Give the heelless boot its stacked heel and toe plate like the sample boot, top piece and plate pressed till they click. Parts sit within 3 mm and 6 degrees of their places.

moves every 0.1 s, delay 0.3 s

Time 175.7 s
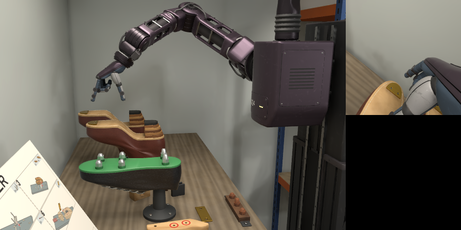C512 R453545502500600497401500487056t513493604i512585605m506537563r492533556l482533550e517482557

R517495496501500499500
R507498497
hold
hold
hold
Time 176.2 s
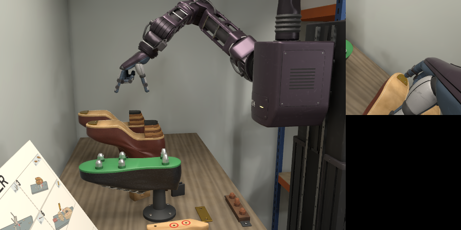C512 R470539499499600499401499487055t512493604i512585605m506537563r492533556l482533550e525476559

hold
hold
hold
hold
hold
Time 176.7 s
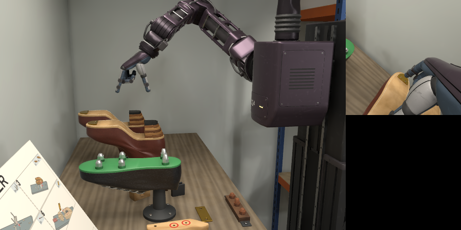C512 R470539498500600500401500487055t512493604i512585605m506537563r492533556l482533550e525476559

hold
hold
hold
hold
hold
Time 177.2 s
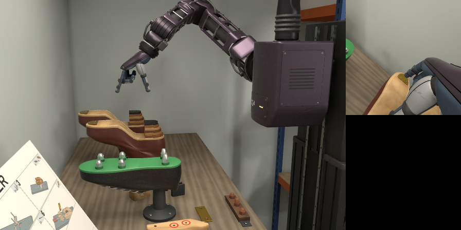C512 R470539498500600500401500487055t512493604i512585605m506537563r492533556l482533550e525476559

done
